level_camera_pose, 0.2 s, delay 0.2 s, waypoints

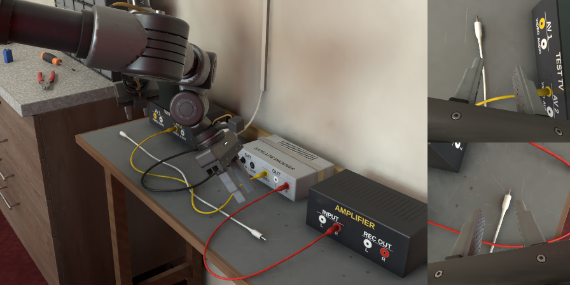R 63 558 953, 54 80 -26, -41 -1 -91, 38. L -215 557 1383, -10 84 54, 94 -9 32, 37. Camera 656, 0 42 91, 100 0 0
R516640488554580474459499409038 L446639596490584554594491532037

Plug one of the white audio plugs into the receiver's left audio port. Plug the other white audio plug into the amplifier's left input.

R515646491549580465442500418038 L439646603463580548579500561037
